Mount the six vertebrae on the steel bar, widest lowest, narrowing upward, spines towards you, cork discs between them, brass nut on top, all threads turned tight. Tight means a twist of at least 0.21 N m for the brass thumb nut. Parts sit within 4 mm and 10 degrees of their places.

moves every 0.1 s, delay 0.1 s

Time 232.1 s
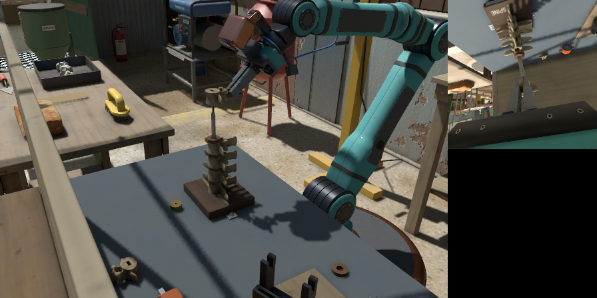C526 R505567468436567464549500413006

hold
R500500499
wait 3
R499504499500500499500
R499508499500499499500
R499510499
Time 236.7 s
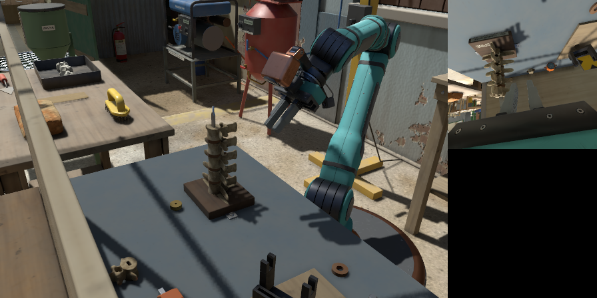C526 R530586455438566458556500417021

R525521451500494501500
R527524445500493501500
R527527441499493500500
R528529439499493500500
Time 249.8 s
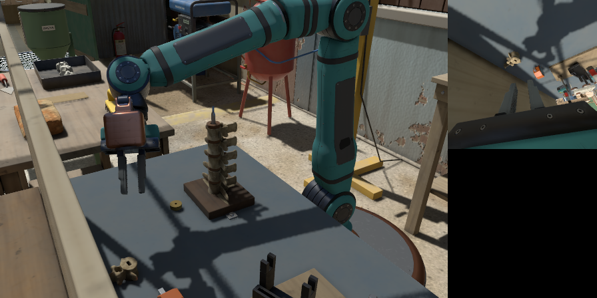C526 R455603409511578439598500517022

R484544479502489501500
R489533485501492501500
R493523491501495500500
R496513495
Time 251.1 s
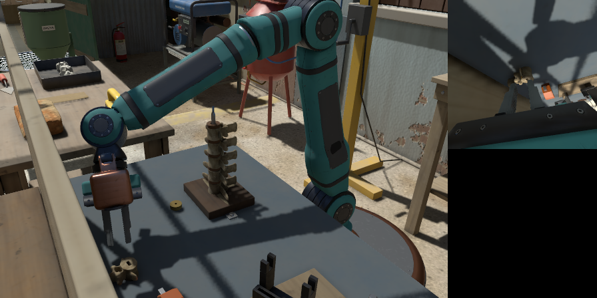C526 R449625402517580442596500529022

R501524500
R500517500
R500511500
R501506501
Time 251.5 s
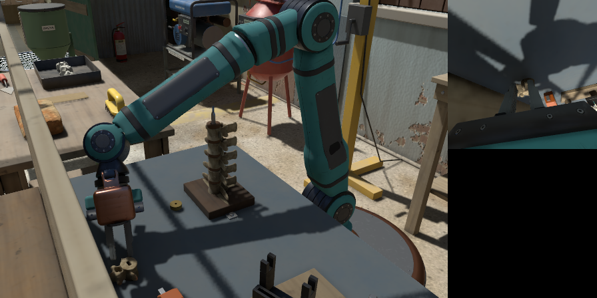C526 R449632402517580442596500529022

R501502501
hold
hold
R501499501500500500478
hold
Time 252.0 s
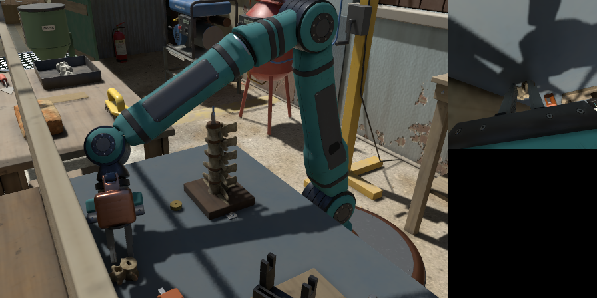C526 R449633402517580442596500529022

hold
hold
R500498500
hold
hold
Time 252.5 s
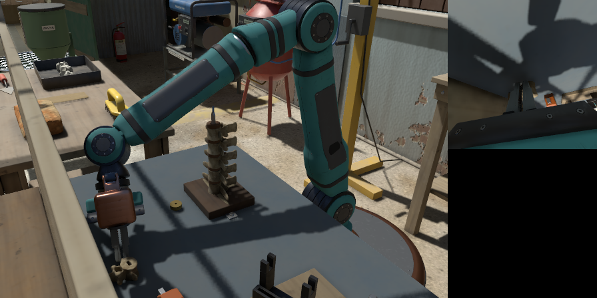C526 R449633402517580442596500529004

hold
R501492501500501500500
R501484501500503500500
R503477503500508500500
R504473504500513500500
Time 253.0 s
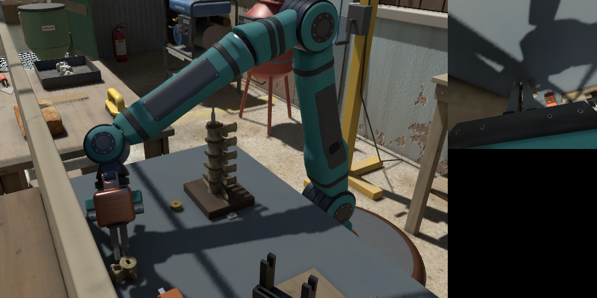C526 R449630402516580442596500527004

R506471506500518500500
R508469508500522501500
R509469509500524501500
R510469509500524501500
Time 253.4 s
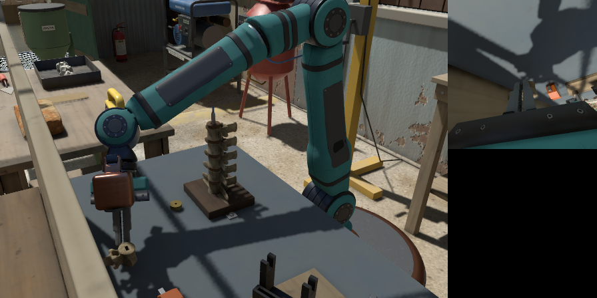C526 R451621404504580440600500507004

R510470510500524500500
R509471510499524500500
R509472510499524500500
R510473510500524500500
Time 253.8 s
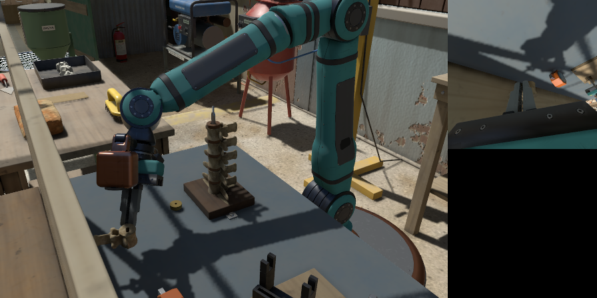C526 R454612407488580442598500480004

R511474510500525500500
R510474511500525501500
R510475511500525501500
R510475511500524501500
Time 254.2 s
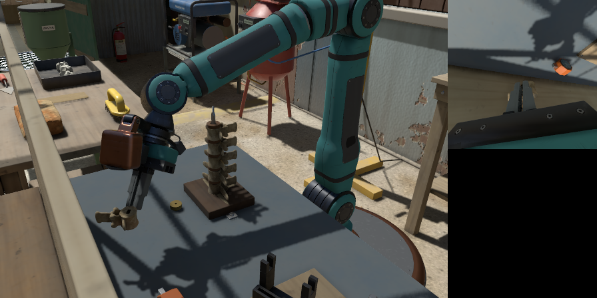C526 R457604411472580447588500453004

R510476511500524500500
R511477511500524500500
R511477511500525500500
R511478511500525500500
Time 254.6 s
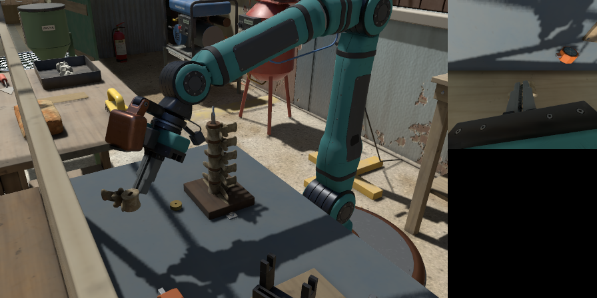C526 R460597414459580457573500431004

R511478511500525500500
R511478512500525500500
R511478512500525500500
R511479512500525500500
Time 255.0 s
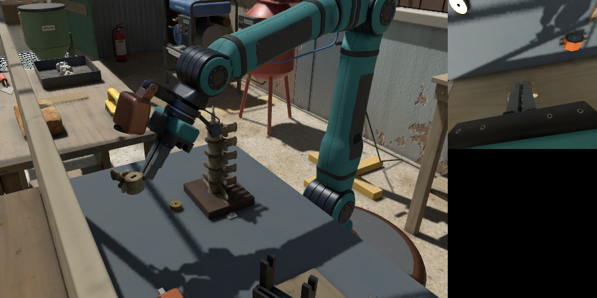C526 R463590418449581470551500414004

R511478512500525500500
R512479513500525500500
R512479513500524500500
R512480513500524500500
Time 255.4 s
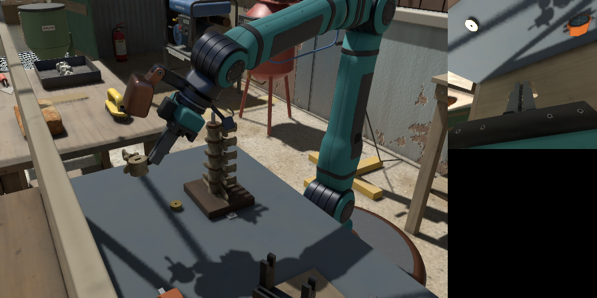C526 R467583421443581485525500403004

R513480513500524500500
R513481514500525500500
R513481514500525500500
R513482514500525500500
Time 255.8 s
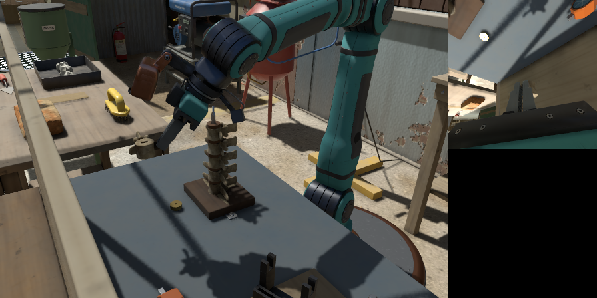C526 R471577426441581501498500400004

R514482514500524499500
R514482514500524499500
R515483516501524499500
R515483516501525500500
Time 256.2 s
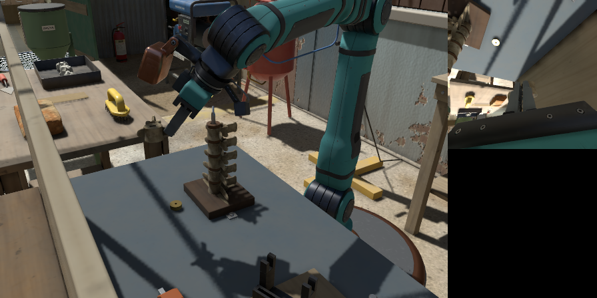C526 R475572430444581517471499404004

R516484516501525500500
R516484516500525500500
R516485517500524500500
R517486518500524499500
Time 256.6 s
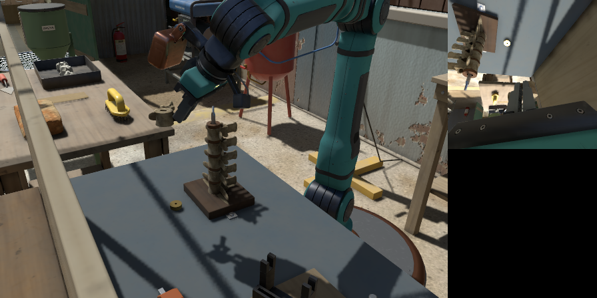C526 R480567435451581532445500416004

R518487519500524499500
R519489520500525499500
R519490520500524500500
R519491520500523500500
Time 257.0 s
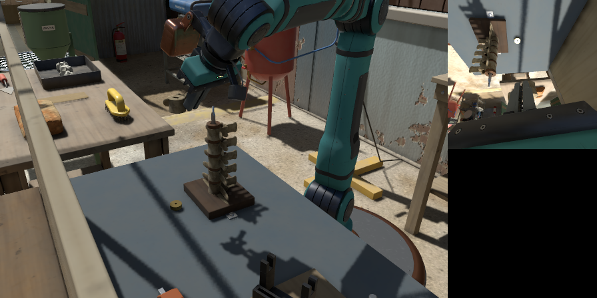C526 R485563441462581544425500434004

R518493519500521500500
R517495519500520499500
R516498518500519499500
R516499517500518499500
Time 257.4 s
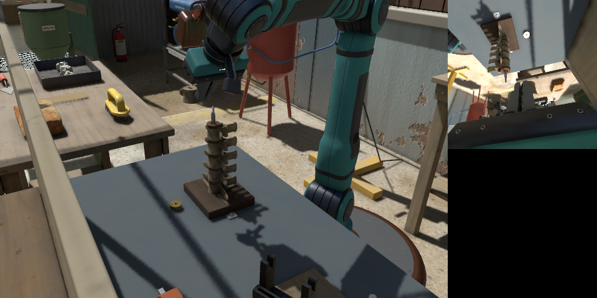C526 R491561447473582551411499454004

R515501516500516500500
R514502515500514500500
R513504514500513500500
R512505512500512500500
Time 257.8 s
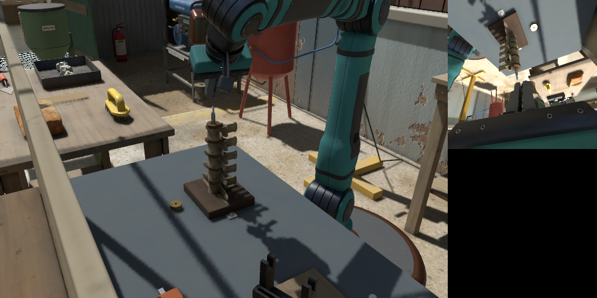C526 R495562452483582555404499471004

R510506510500511500500
R508507509500509500500
R506509506500506500500
R504510504
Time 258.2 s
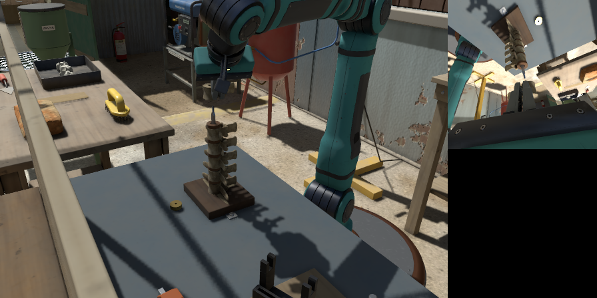C526 R498564456489582557402499483004

R502508502500502499500
R501504501
hold
hold
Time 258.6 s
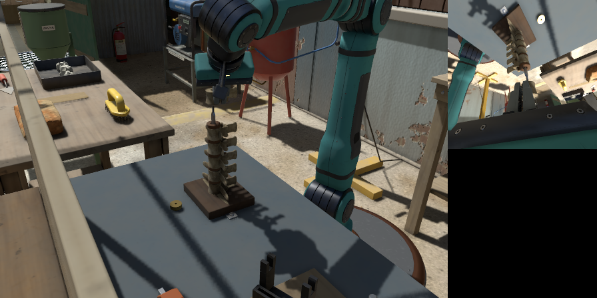C526 R499567456492582557401500485004

hold
R501503501
R501507501
R501509500500500501500
R501509500
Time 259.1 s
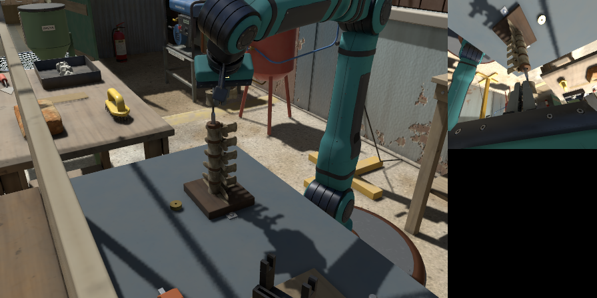C526 R499568456492582557401500485004

R501506500
hold
hold
hold
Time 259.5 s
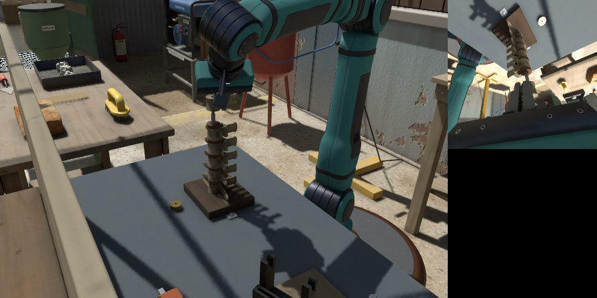C526 R499571456491582557401500485004

R501504501
R501509501
R501514501
R501515501
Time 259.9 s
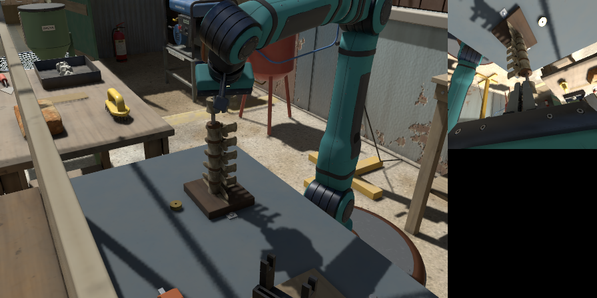C526 R499573456491582557401500485004

R501515501
R500514500
R501511501
R500508500
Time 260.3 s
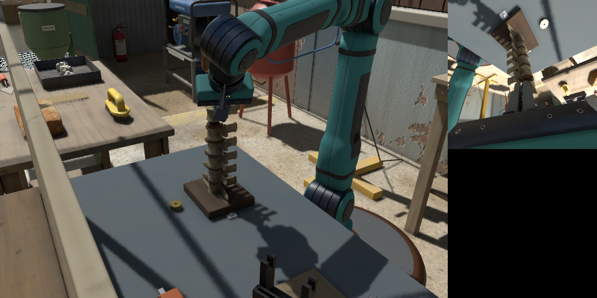C526 R499578456491582557401500485004

hold
R501501501500500500516
hold
R501499501
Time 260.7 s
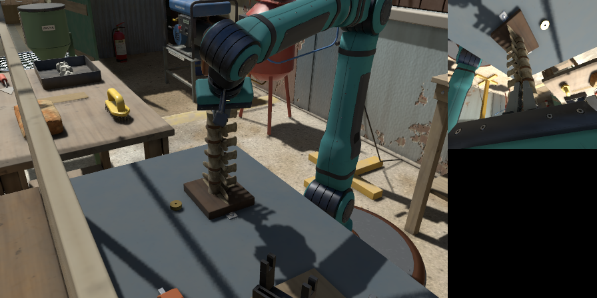C526 R499579456491582557401500485020

hold
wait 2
R502493493
R502488485
R500487475501497500500
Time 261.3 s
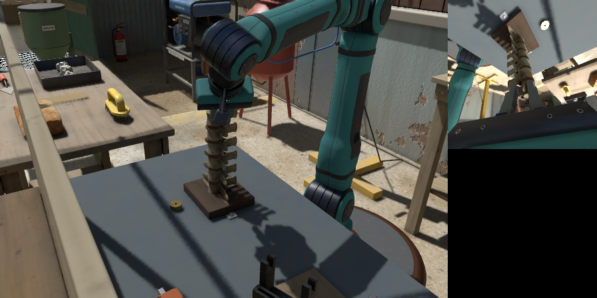C526 R499578454491582557401500485020

R497490469502495500500
R490500466504492501500
R483511467505490501500
R475523474506488501500
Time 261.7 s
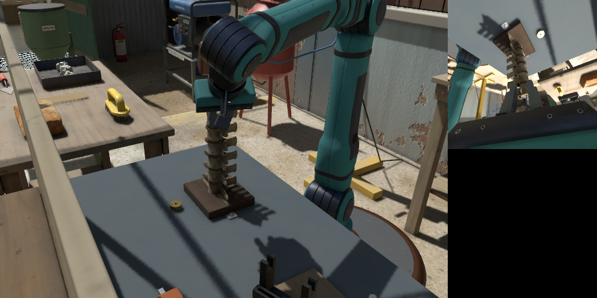C526 R496577443486579559403500478020

R471532485506487502528
R468540500507485502500
R467545512507483503500
R467548523508482504500
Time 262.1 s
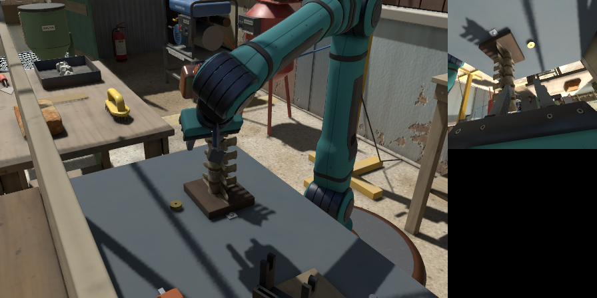C526 R486589440475574562407501462048

R469549529508482504500
R471550531507482505500
R472549530506483505500
R476545525505485504500
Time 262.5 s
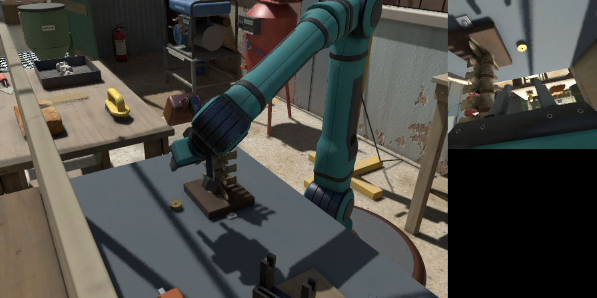C526 R476606449460567562416500445048

R480539519504488503500
R485529512503492503500
R490520507502495502500
R495511503
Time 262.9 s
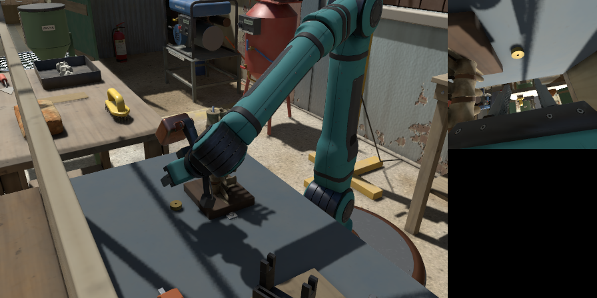C526 R470617454451563560423500436048

hold
hold
hold
hold
R500509501500499500500
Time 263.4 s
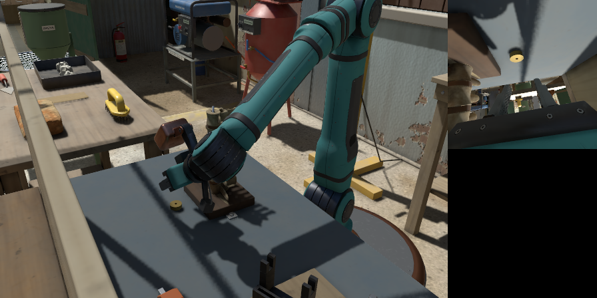C526 R469618454450563560424500436048

R500519501
R500528501
R501531501
R501529501
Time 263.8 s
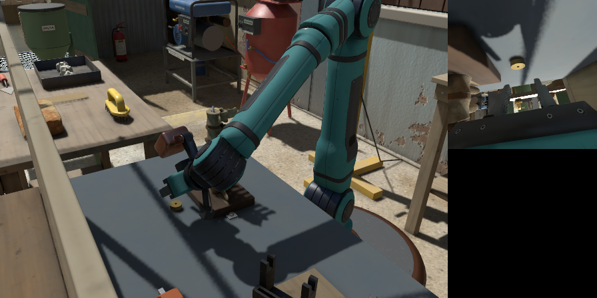C526 R469626454450563559424500435048

R501525501
R501517501
R501511501
R500506501
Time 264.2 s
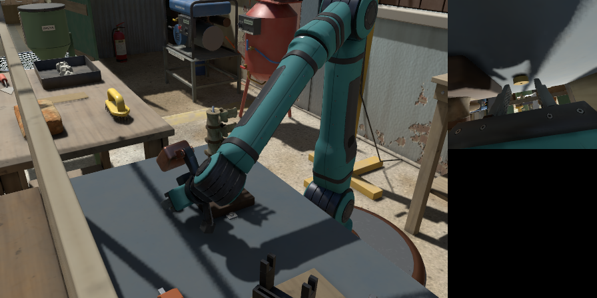C526 R469633454450563559424500435048

hold
hold
hold
R501498501499500501460
R501498501500500501460
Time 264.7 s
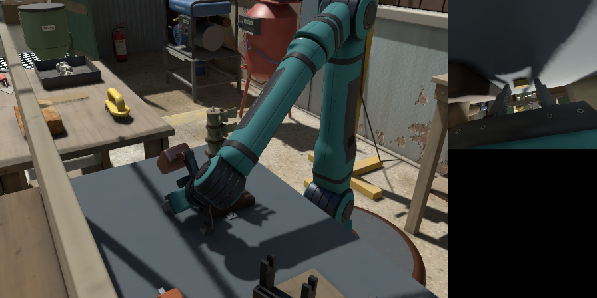C526 R469634454450563559424500435048

R501499501500500500460
R501499500500500500490
R500499500500500500490
R500499500500500500490
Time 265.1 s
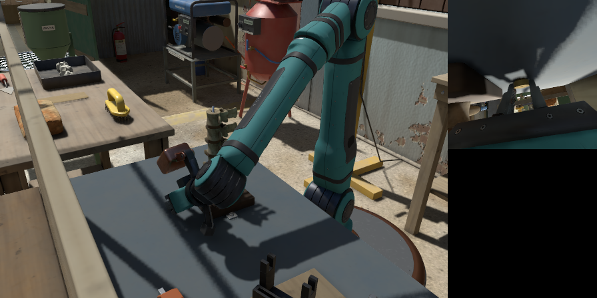C526 R469634454449563559424500435028

R500499501
hold
hold
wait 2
R501489501500499500500
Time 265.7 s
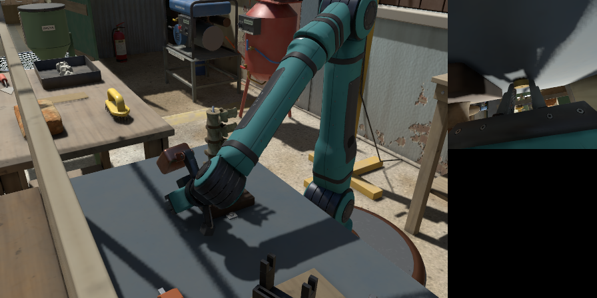C526 R469634454449563559424500435027

R502478499500497500500
R504463494499493500500
R507453487499489500500
R511445478500485501500
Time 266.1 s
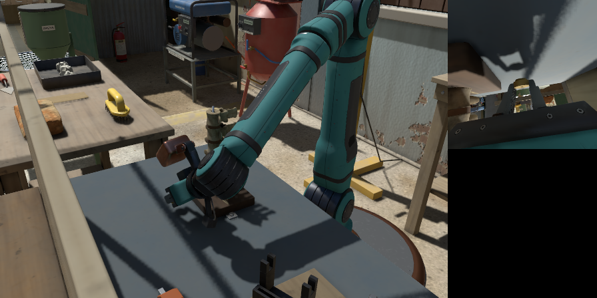C526 R470624452446563556428500430027

R514441471500481501500
R517439468500479501500
R519438467500477500500
R519436470500476500500
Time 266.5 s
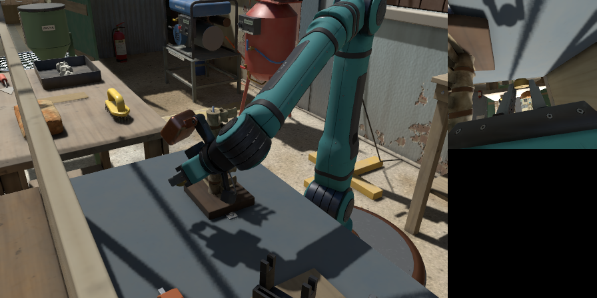C526 R475605442435563543445500416027

R519435474500476500500
R518436483499477500500
R516438491499478500500
R514441503499479500500
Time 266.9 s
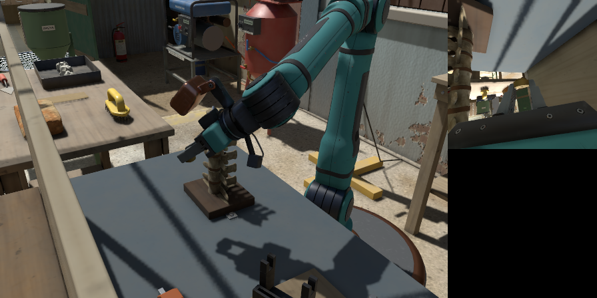C526 R481585435426563524469500405027

R512444513500480501500
R511448527500480501500
R510454537500480501500
R511463546500481500500
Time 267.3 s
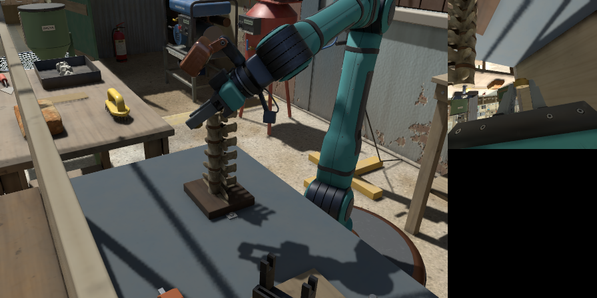C526 R484568442423563507491500400027

R512474549500483500500
R514487546500485501500
R516498540500487501500
R517507530500490501500
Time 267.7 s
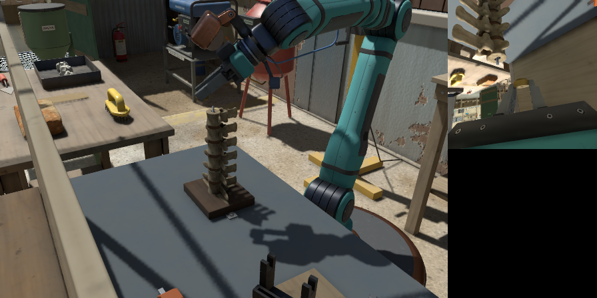C526 R488562457423563493510500400027

R517512521500493500500
R512514511500495500500
R507514505
R503510502
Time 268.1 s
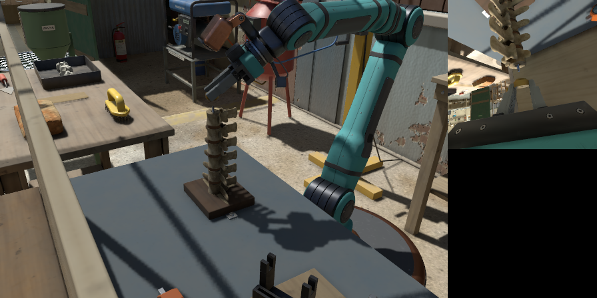C526 R492567462423563487517500401027

hold
hold
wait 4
R500499499
hold
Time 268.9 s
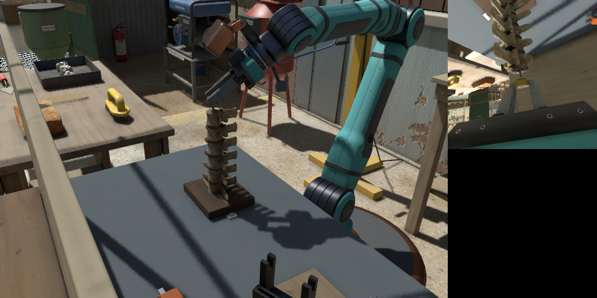C526 R492568462423563487517500401027

hold
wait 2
R501502499
R501506499
R501508499
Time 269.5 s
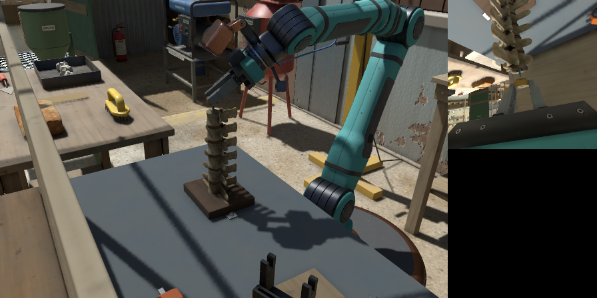C526 R492569462423563487517500401027

R501507500
hold
R501502500500500499500
hold
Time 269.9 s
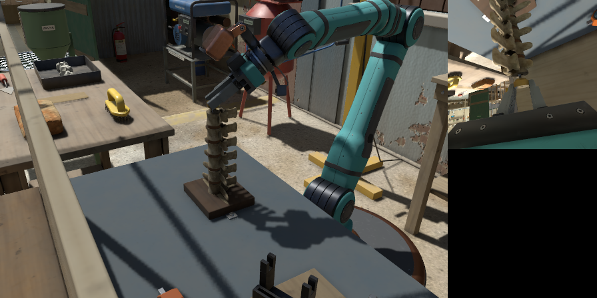C526 R492571462423563487517500401027

hold
hold
R501501500
R501503500
hold
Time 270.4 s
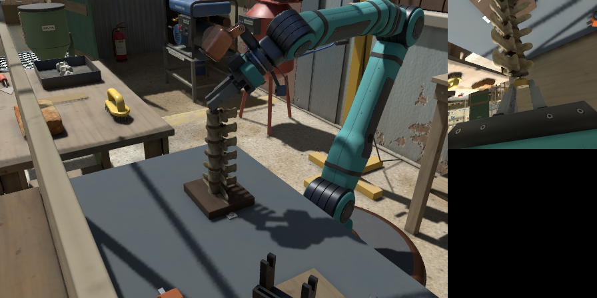C526 R492571462424563487517500401027

R501501500500500500515
R501499500
hold
hold
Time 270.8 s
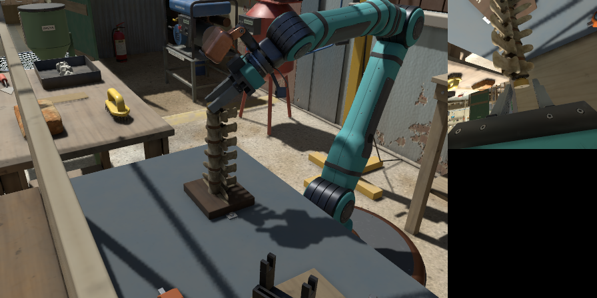C526 R492572462424563487517500401042

hold
R501500499500500496500
R501500500501500492500
R502500500502500486500
R502500500503500481500
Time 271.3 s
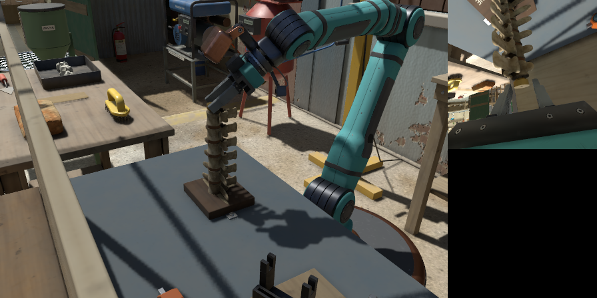C526 R492572462427567487517500401042

R502500500503500478500
R502501500504500476500
R503501500504500475500
R503501500504500475500
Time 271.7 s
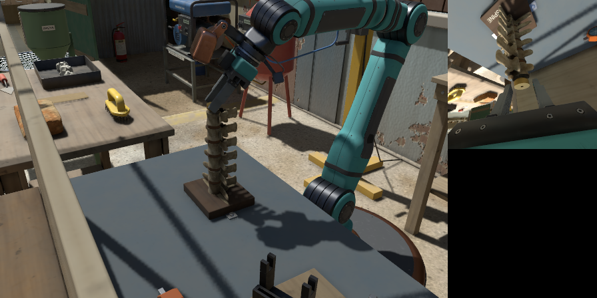C526 R493572462445583491517500401042

R503500500504500475500
R503500501504500476500
R503500501504500476500
R503500501503500476500
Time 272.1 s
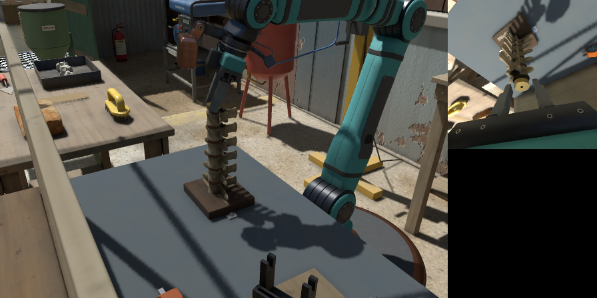C526 R494573462470595495517500401042

R503500501503500478500
R503500501503500481500
R503499501502500486500
R502500500502496491500
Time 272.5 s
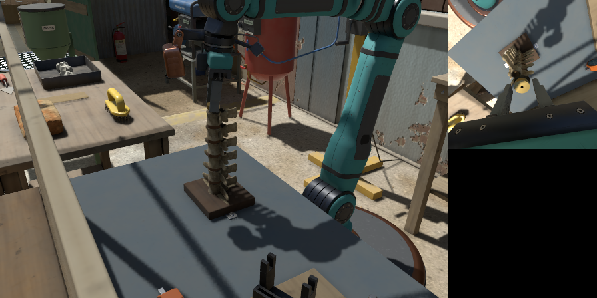C526 R494573462493600499517500401042

R502499500502478495500
R501499500501456498500
R501499501501440499500
R501499501500432500500
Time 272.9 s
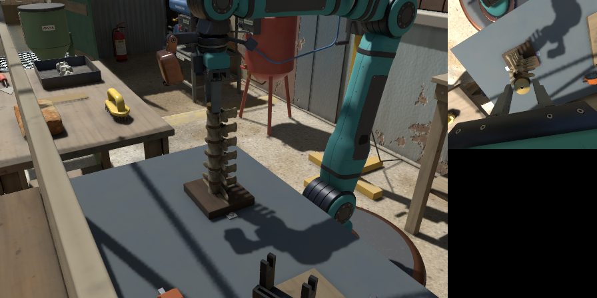C526 R495573462500600500544500410042

R501500501500430500500
R501500500500429500500
R501499500500429500500
R500499500500428500500
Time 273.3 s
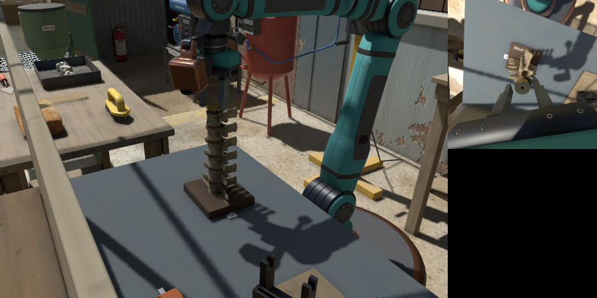C526 R495573462500600500595500468042

R500499501500428500500
R501499501500429500500
R501499501500429500500
R501499500500429500500
